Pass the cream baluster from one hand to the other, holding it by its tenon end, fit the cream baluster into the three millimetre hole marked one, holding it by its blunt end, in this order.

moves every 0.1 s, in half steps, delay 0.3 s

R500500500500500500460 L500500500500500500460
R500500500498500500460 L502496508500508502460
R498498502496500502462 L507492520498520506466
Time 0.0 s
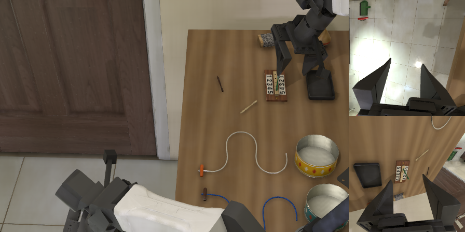C546 R569743524462590523410469469075 L455745421472587540593534490075

R494496504492502504500 L511484538496534512500
R494494508490502508500 L516478555495550518500
R492492510488502508500 L521472565495560522500
R492492508486502511500 L521472567495564522500
R490492508486502511500 L523474569495566522500
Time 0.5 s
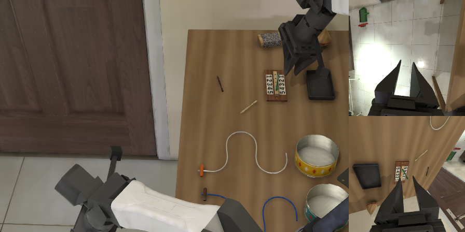C546 R569743525461590521410467471029 L456744425474587542590538477028

R492492508486504511500 L523476571495566522500
R492492508486504509500 L527476569495566524500
R492492508486504509500 L529478569497566524500
R492492510486502509500 L532482565497566524500
R490494510486502511500 L534486563497566522500
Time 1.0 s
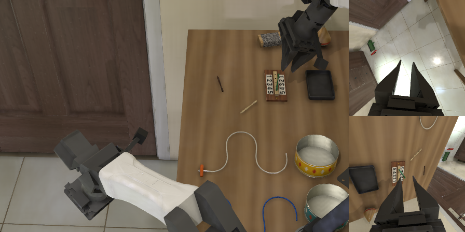C546 R567742527454588512413458477029 L461738441483585550558550435028

R490494510486502511500 L536490563499566524500
R492492508486504511500 L538492565499566524500
R492492508486504509500 L540494565501566524500
R492492508486502509500 L542494564501566524500
R492492508486502509500 L546496564503566524500
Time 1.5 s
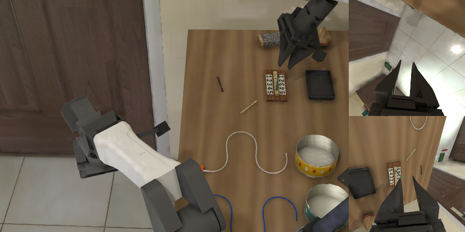C546 R565741528449586505415450482029 L468735453492583554516555418028

R492492508486504511500 L548498562503564526500
R490492508486504511500 L552502562503564526500
R490492508486502511500 L556506560505566526500
R490492510486502509500 L560508562507566526500
R490492510486504509500 L562510560507566524500
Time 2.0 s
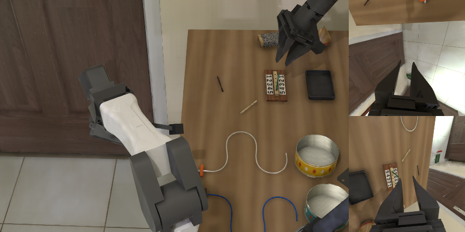C546 R564739530443582498419443490029 L478734468504582557461554425028

R490492510484504511500 L562512562507564524500
R492492510484502511500 L562514560509564526500
R492490510486502511500 L566516558511564526500
R492490510486504509500 L570516553511564524500
R490490510486504509500 L576518553513564524500
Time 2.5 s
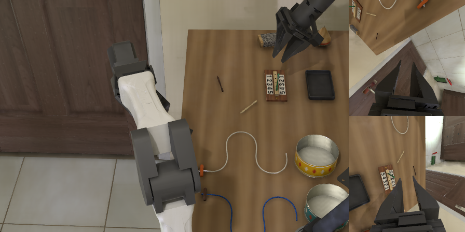C546 R562738532438578491422437496029 L489736481515580557425547454028

R490492510486504511500 L580520553513564524500
R490492510486502511500 L584524551515564523500
R492492508486502511500 L586526549515564523500
R492492510486502509500 L590526545517564523500
R492492510486504509500 L594526542519564523500
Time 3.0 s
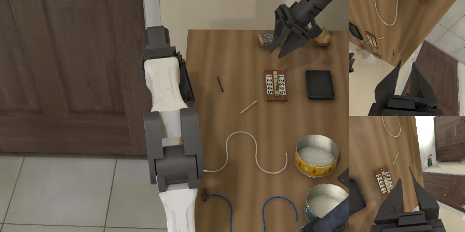C546 R560736534432572485427432504029 L505739492527579555406533499028

R492492510486504511500 L598528540519564521500
R492492510486504511500 L598534542519564521500
R492492510486504511500 L594544544517560519500
R492492510486502509500 L586554543515554519500
R494494508488502506500 L565560538511540514500
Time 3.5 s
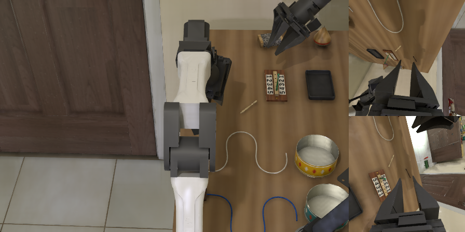C546 R558734536427565479432428513029 L526745503540577550415512551028

R494494506490502506500 L543560532
R496496504 L525550523
R498498504496502504500 L513536516
L506520510
hold
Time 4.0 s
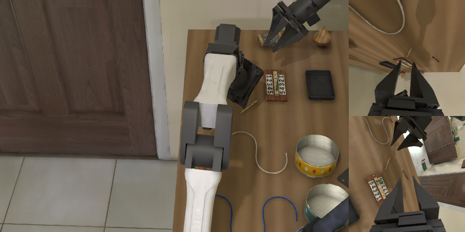C546 R557733537424560476436426519029 L538756511545577545430500571028

L502504506
hold
L504504504502504500494
L504508508
L507516514502504498500
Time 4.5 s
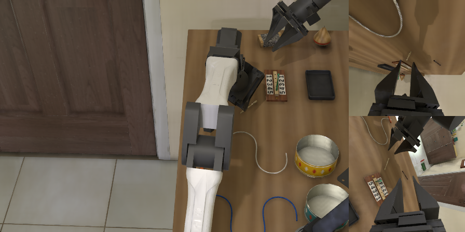C546 R557733537423559476437425520029 L539759512545577544430500571028

L505526522502502494500
L507536528502504492500
L503538528
L499538522502502496500
L496532512
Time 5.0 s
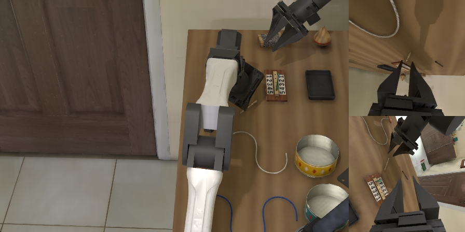C546 R557733537423559476437425520029 L540762515548576544431501573022

L498524506500500498500
L498522498
L498522494496500500500
L498522492
L496522492
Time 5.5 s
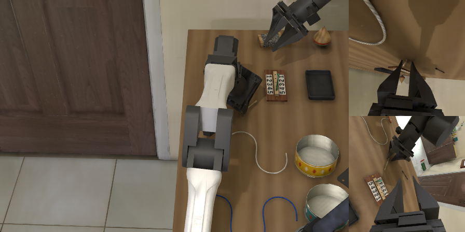C546 R557733537423559476437425520029 L540767518550574544432502573022

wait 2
L496524492494500502478
L496522492
hold
L494522494494498500500
L496518494
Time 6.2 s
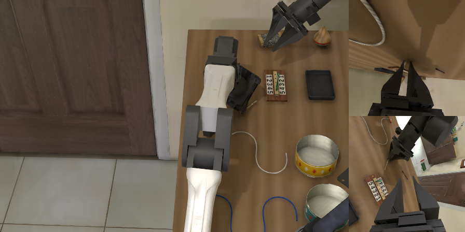C546 R557733537423559476437425520029 L540768517550574544432502574004

R496502500 L498502494
R494506498 L498478494498500500500
R496510496 L496446498502498498500
R496512492 L498422502508498494500
R494510490500500502500 L502402512517496483500
R492508488 L503394520525494477500
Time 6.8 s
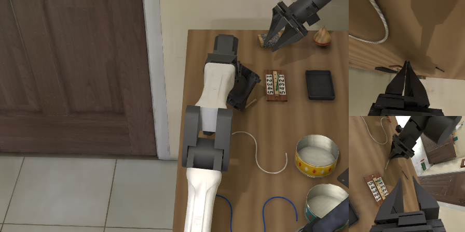C546 R556733537423559476437425520029 L540766517550574544432502573004

R492508488502500502500 L501402522529494473500
R492508490502500502500 L501420520527494475500
R494506490 L503440514523494477500
R494504492502502502500 L502458508517496483500
L502472504512498488500
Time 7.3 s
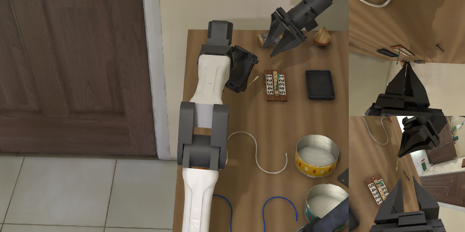C546 R555737535423559476437425520029 L540746520558559556430502571004

L500482502
R498498496
L498488500
hold
hold
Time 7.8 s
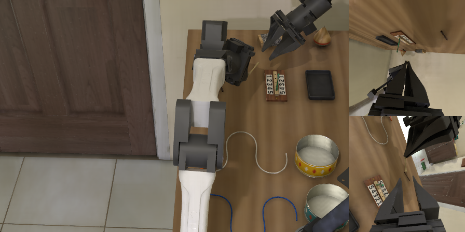C546 R555738534422559477437425520029 L541742522561550561428502570004

R490500492500500502492
R482506489498500504500
R475512483
R473516483498500504500
R471516481
R473514483498500504500
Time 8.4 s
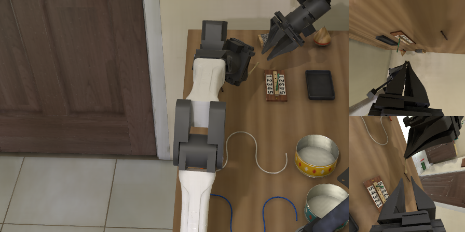C546 R553739533422558477438424521021 L541742522561550561428502570004

R477510487
R484506491
hold
hold
hold
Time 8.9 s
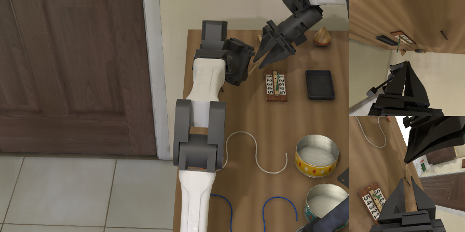C546 R548742530421556476439424522021 L541742522561550561428502570004

R498496496500500502480
hold
hold
hold
hold
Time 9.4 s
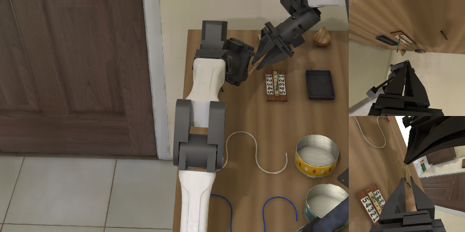C546 R547743530421556476439424522008 L541742522561550561428502570004

hold
L498488500504498498536
hold
hold
hold
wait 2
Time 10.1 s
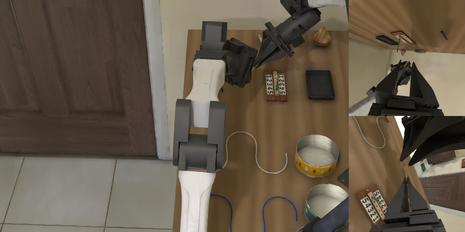C546 R547743530420556476440423522004 L541742521561549562428502569040

R504496504504498498500 L494488496500500500500
R515492517512496494500 L487486486500500502500
R521490529520492489500 L483486481498500506500
R526494539529490485500 L483488479494500512500
R525500537533490481500 L487494482493498518500
R523506529535488479500 L485496485491496522500
R521506525537488479500 L492496490493496522500
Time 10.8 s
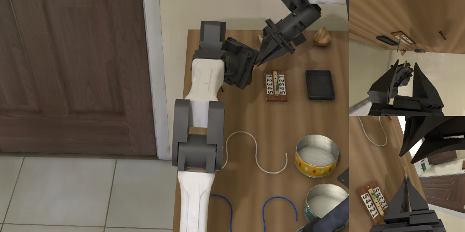C546 R550741533423560478436424515004 L539741519561551561428501570040

R521502523537488481500 L498500492493496522500
R517496519539488480500 L500508492493496522500
R515494521541486480500 L500512492491496520500
R513494522541486480500 L498512492491498518500
R513496524541486480500 L498510494493498514500
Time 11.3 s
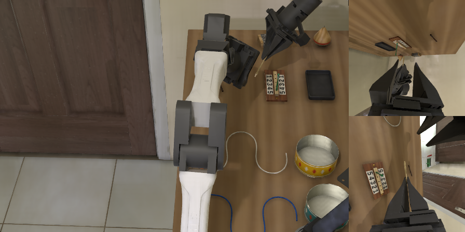C546 R554743538434574488426433493004 L537740517551562560427495568040

R513496524541488480500 L498506494494498510500
R513498522539488480500
R515502519539488478500 L500502498498500504500
R517506521539486478500
R517512521539486478500
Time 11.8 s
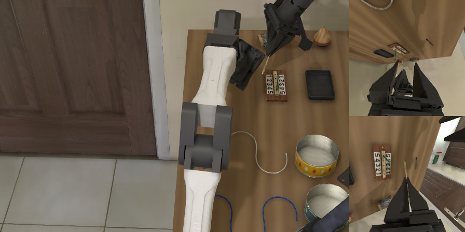C546 R557742543446584506419451468004 L537742515542571557426490567040

R519516521539486480500
R519520519537488481500
R519522519535488483500
R515522519531490485500
R513518516526492487500
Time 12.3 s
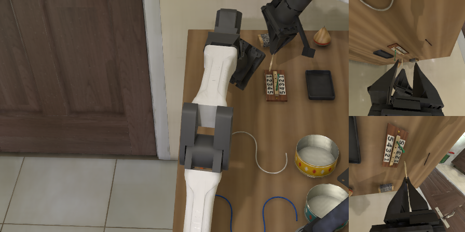C546 R561745548459587528417478448004 L536741515541571557426489566040

R508512512518494489500
R506506508512496494500
R502502504
R500500500
R500498500504498500500
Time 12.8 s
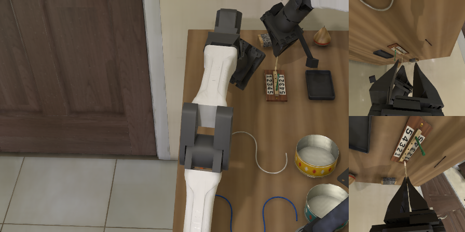C546 R563749551466584541419496441004 L536741515541571557426489566040

hold
R498498498
hold
R500500498
R500504500
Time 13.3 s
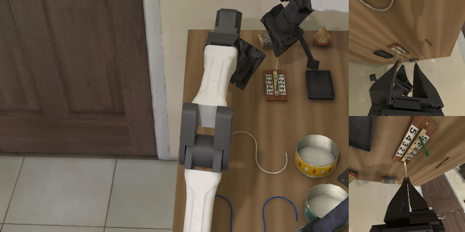C546 R564749551466583544420499440004 L536741515541571557426489566040

R498506498
R496506498502498500500
R496506498
R496506498
R498504500
